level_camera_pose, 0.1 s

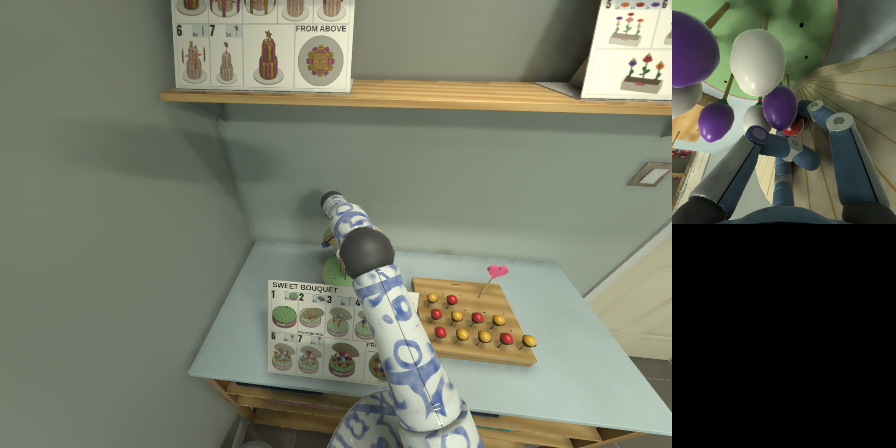R 66 647 663, 30 92 26, -15 -23 96, 36, tips 0 28 102, 23 12 151, -22 10 150. Base. Camera 1628, 0 64 77, 100 0 0
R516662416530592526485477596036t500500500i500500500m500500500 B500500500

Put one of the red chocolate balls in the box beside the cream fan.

R516663416530592526485477596021i494499498m506499498
